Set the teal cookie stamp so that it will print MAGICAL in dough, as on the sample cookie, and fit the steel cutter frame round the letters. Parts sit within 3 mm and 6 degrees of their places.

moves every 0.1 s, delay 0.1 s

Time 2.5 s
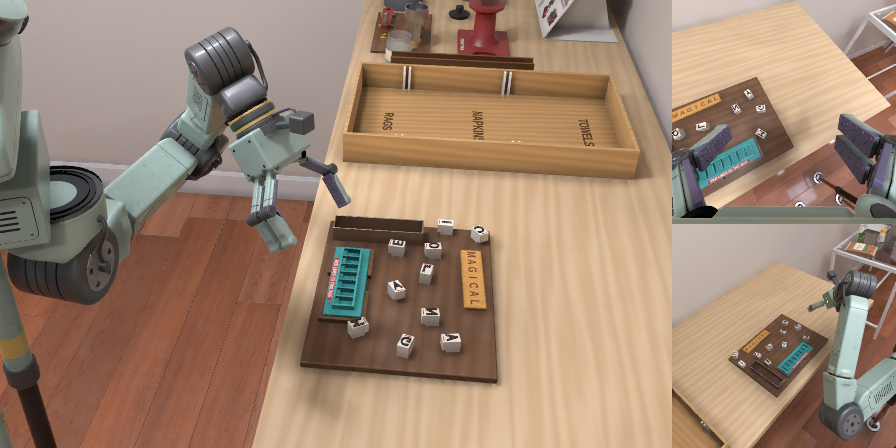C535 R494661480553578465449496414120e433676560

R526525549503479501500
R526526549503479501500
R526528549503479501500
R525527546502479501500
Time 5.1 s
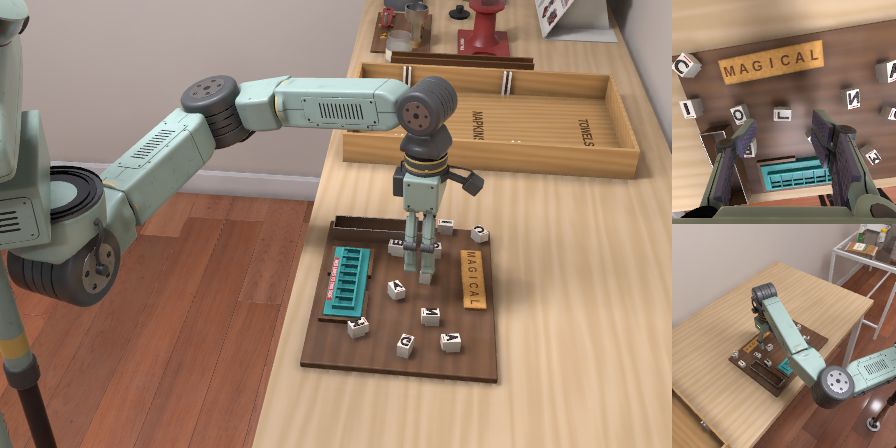C535 R533698514500600499472499404061e452655550

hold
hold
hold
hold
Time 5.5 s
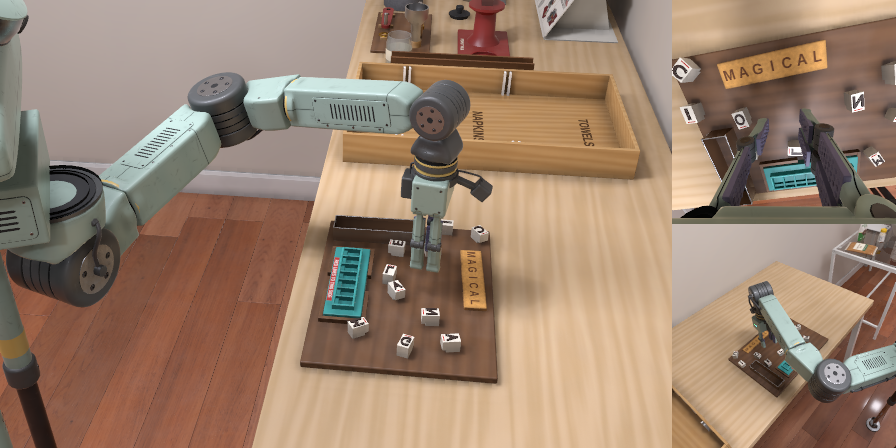C535 R533698514500600500472500404038e452655550

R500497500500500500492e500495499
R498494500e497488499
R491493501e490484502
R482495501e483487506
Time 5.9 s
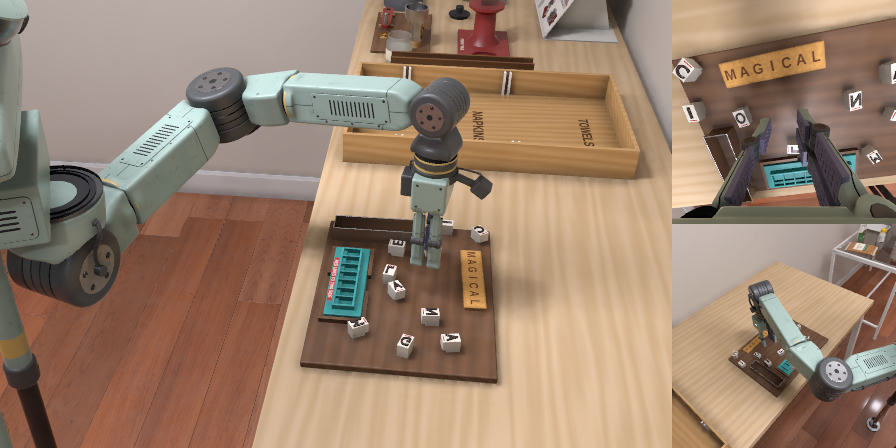C535 R532696514500600500472500404030e451651550

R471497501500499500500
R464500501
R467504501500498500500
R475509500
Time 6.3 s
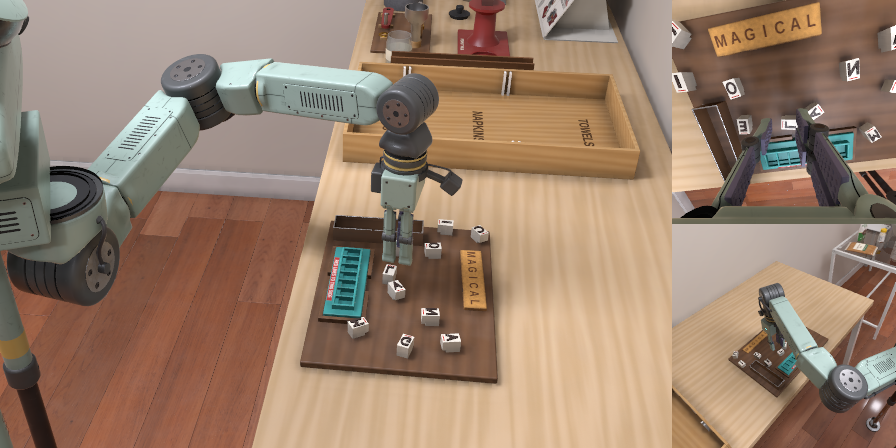C535 R519696515501600501473501404030e439649555

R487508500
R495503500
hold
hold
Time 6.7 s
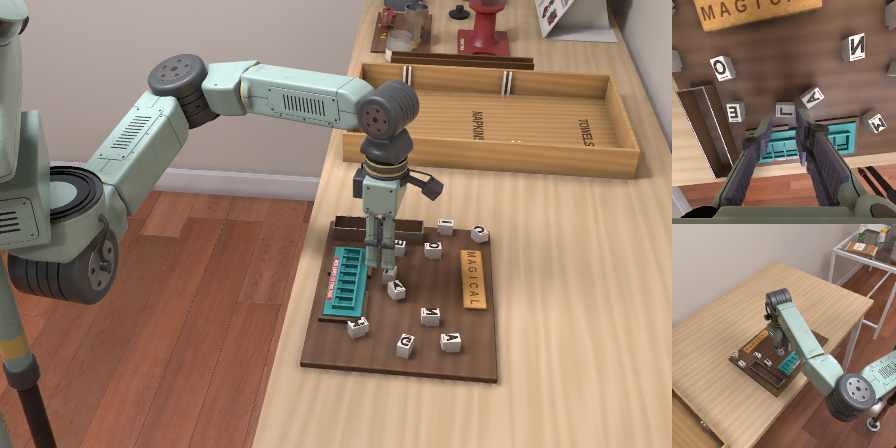C535 R516698515500600500474500404030e436650556

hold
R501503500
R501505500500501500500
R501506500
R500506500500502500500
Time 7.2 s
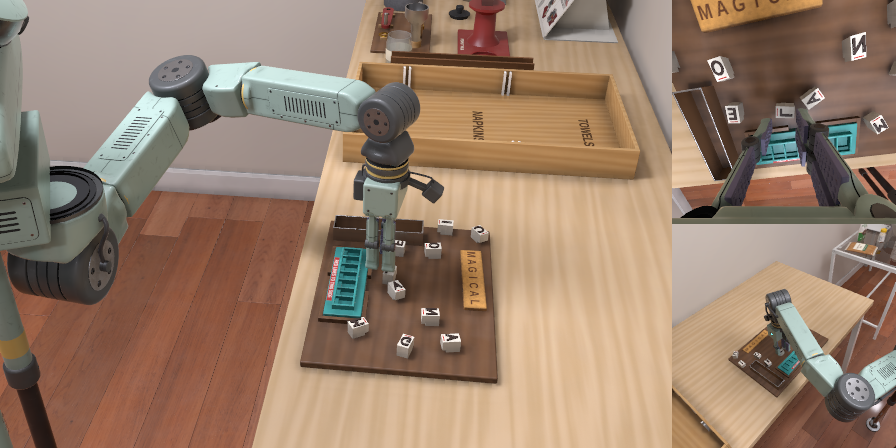C535 R516700515500600500473500404030e437651557

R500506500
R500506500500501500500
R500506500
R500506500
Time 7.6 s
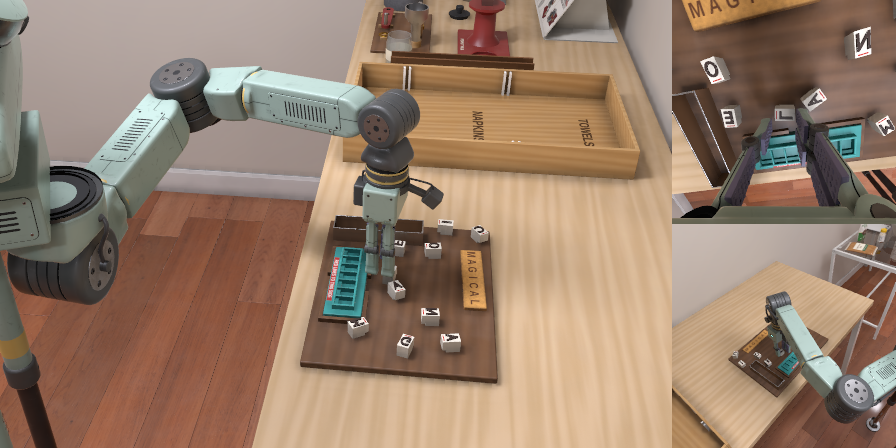C535 R516702514500600500471500404030e437652557

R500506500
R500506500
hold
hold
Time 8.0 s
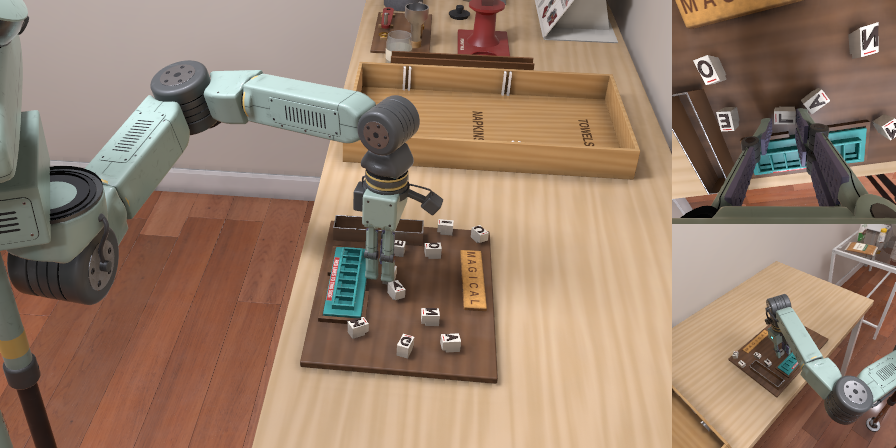C535 R516704514500600500471500404030e437653557

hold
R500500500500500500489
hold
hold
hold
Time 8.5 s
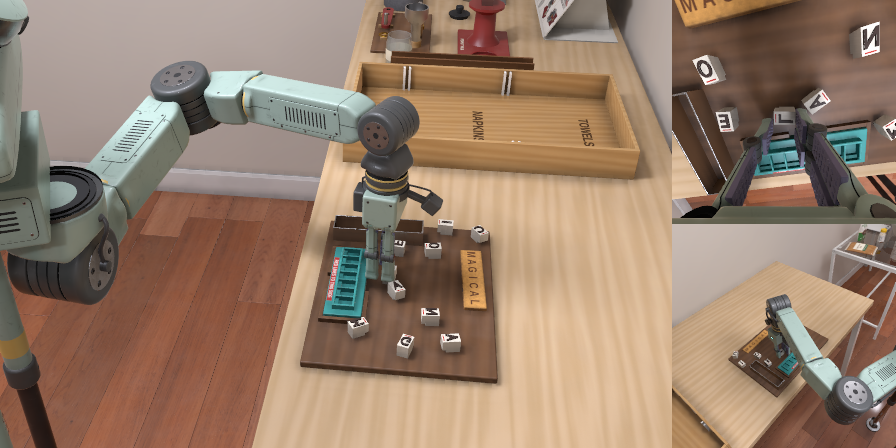C535 R516704514500600500471500404026e437653557

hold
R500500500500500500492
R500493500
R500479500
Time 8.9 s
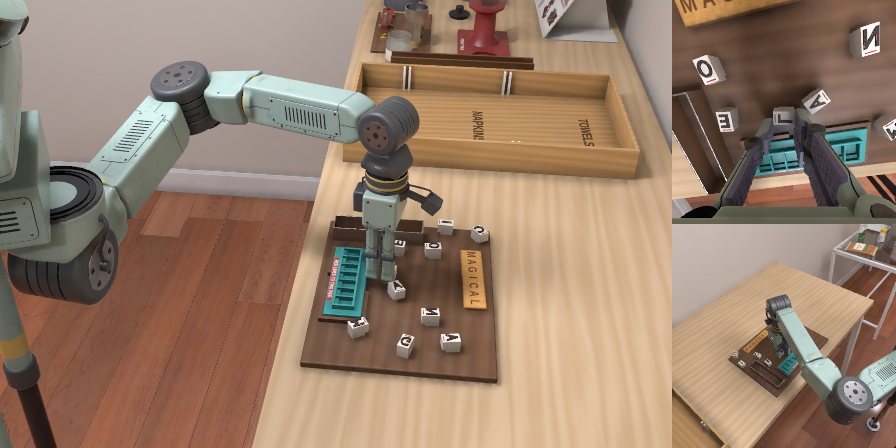C535 R516704514500600500471500404025e437653557

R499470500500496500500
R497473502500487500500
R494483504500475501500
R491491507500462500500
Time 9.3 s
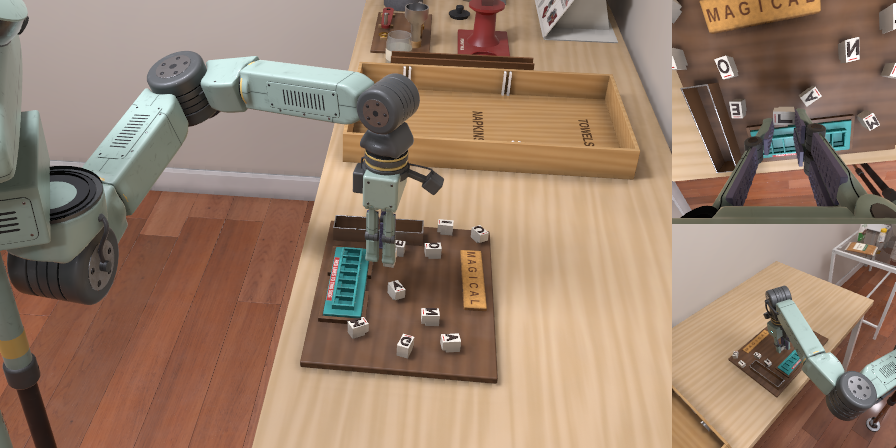C535 R515694515500600500483500401025e435646556

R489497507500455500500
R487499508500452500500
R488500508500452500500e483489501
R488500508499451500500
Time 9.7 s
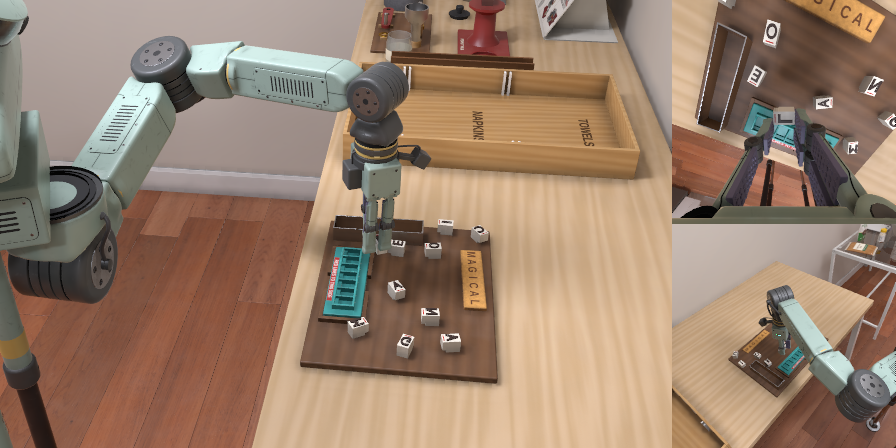C535 R510692518500600500545500411025e428641556

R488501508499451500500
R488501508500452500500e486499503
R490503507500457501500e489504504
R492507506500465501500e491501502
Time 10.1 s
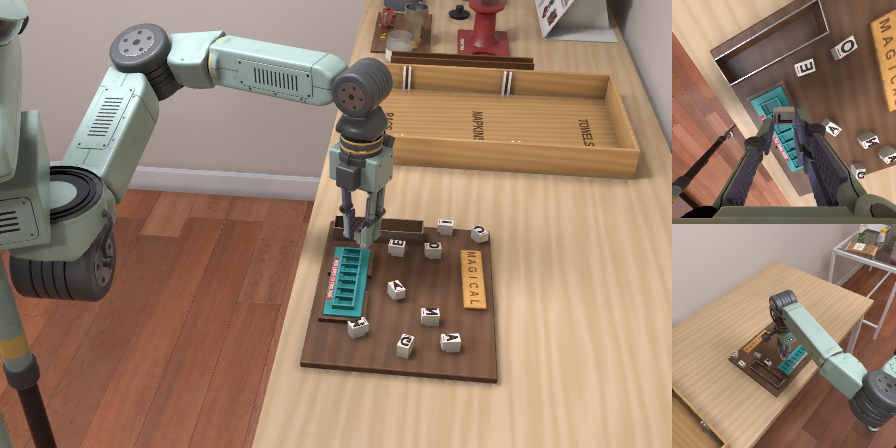C535 R505693521500600500592500461025e422639557

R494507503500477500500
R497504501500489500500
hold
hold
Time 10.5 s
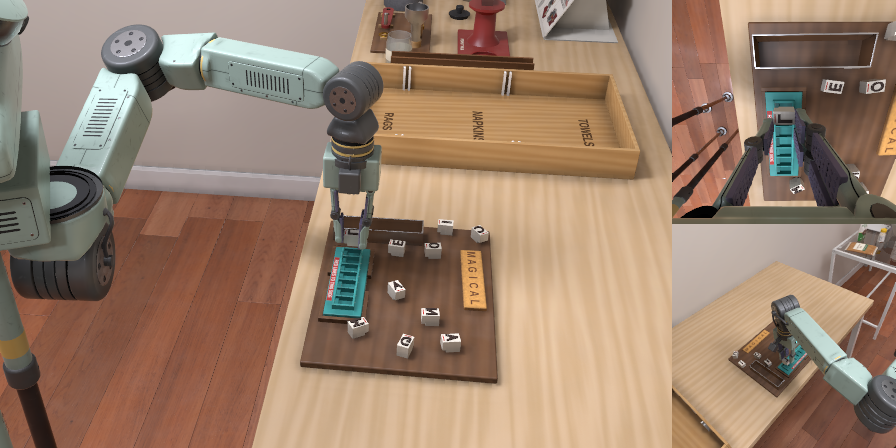C535 R503695523500600499599500488025e420638557

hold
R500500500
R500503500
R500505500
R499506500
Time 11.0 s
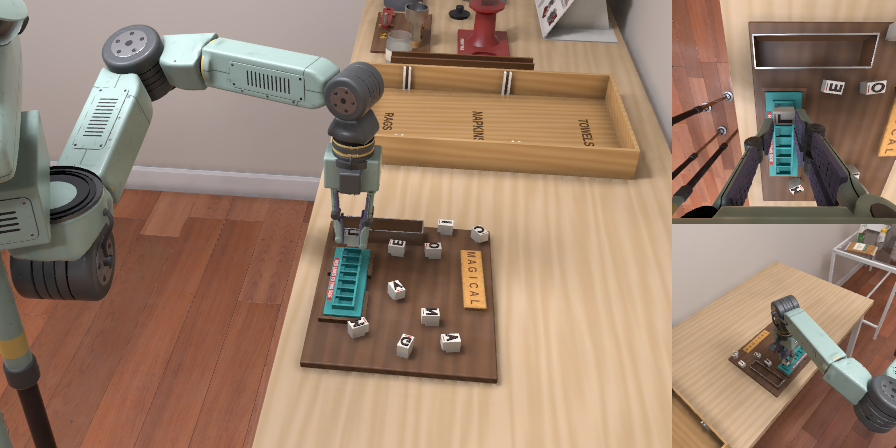C535 R503696523500600499599500488025e420639557

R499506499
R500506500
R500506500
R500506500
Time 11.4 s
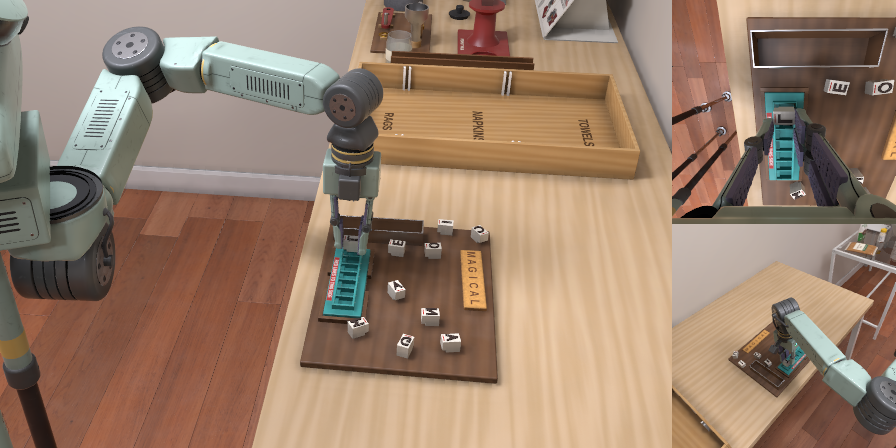C535 R503698522500600499599500488025e420640557

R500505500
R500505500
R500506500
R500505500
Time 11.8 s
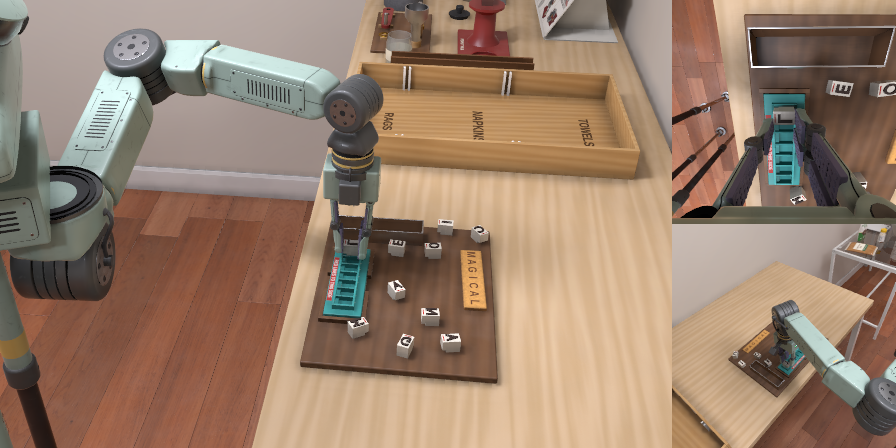C535 R503700522500600499599500488025e420640558

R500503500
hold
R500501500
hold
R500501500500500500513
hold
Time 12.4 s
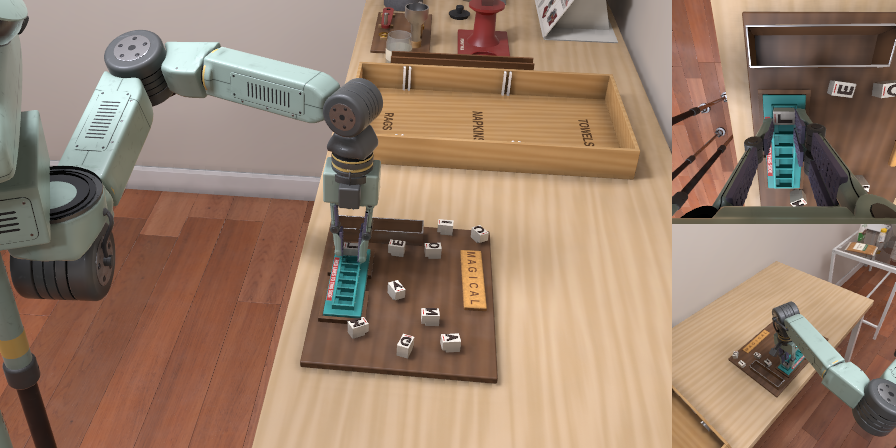C535 R503701522500600500599500488025e420641558

hold
hold
hold
hold
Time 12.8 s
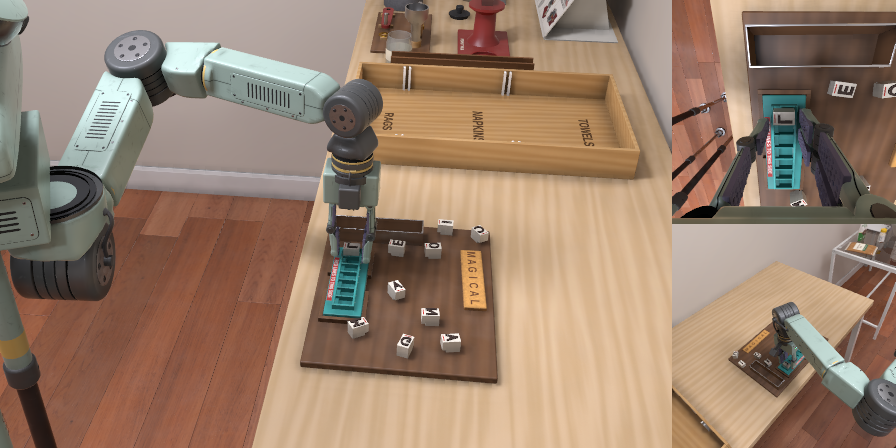C535 R503702522500600500599500488038e420641558

R500498500
R500488500
R501481498
R507484490500499500500e511494496
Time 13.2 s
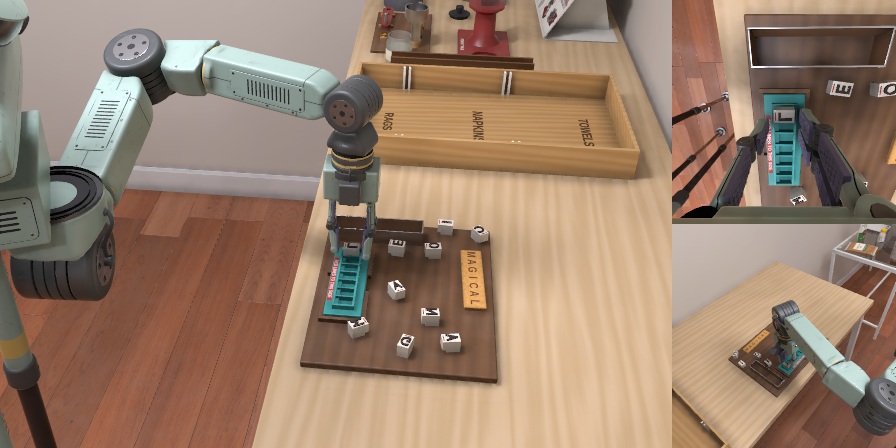C535 R503697522500600500599500488038e420639557

R515492479500498500500e525505497
R525495466500496500500e539509494
R531496457500495500500e547503487
R534497454501495500500
